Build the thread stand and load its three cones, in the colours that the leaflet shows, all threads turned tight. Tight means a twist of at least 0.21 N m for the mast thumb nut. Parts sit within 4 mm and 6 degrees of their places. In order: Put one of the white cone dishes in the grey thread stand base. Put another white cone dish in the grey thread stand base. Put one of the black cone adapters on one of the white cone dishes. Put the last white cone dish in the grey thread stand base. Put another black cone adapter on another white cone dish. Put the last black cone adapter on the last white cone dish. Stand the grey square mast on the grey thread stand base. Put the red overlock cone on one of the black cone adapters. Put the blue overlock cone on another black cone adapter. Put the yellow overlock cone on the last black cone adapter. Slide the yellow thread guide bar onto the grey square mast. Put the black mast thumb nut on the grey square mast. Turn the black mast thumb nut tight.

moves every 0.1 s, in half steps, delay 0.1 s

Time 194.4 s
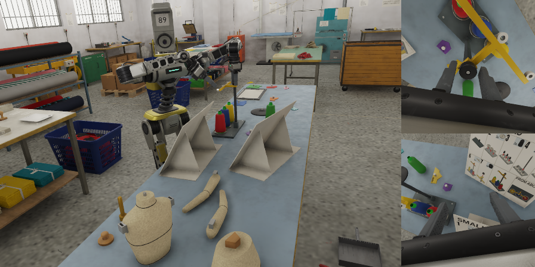C521 R512583637570571508512499401075e405559617 L545600708500600500479500598040e555548779

hold
L500500500500500500460
L500500500500508500500
L502500500500546500500
L504500500500586500500
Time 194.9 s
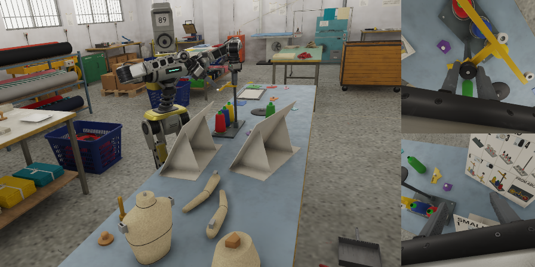C521 R512583637570571508512499401075e405559617 L545600708500600500486500599029e555548779

L506500500500604500500
L504500498500608500500e504508500
L502500498498610500500
L500500498498610500500e500502502
